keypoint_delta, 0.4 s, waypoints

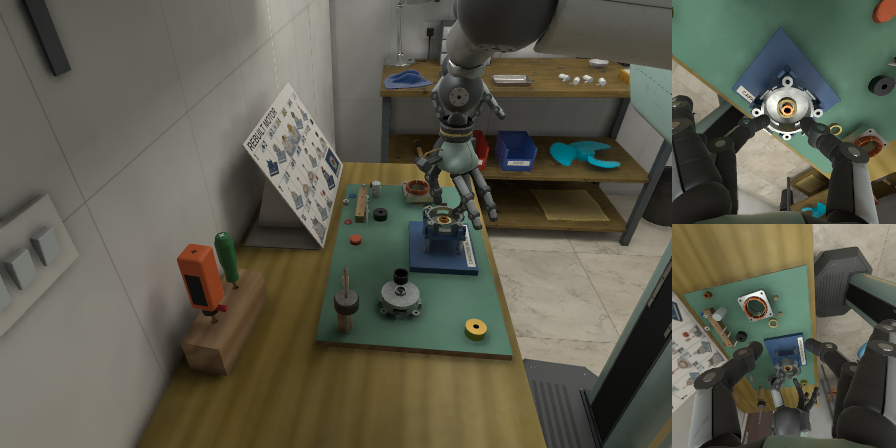R 274 379 969, -5 98 -17, 97 0 -25, 48, tips 0 -34 145, 23 100 132, 0 32 146, -23 100 132. L 215 480 739, 1 100 -2, -55 3 84, 35, tips 0 28 145, 23 -98 133, 0 -24 147, -23 -97 133. Base. Camera 1459, -2 58 82, 100 4 0

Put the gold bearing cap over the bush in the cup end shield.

R500500500495500501504500499t500500500i500504496m500501500r500504496 L499498500503499497498499505t500499500i500496497m500499500r500494495 B500500500
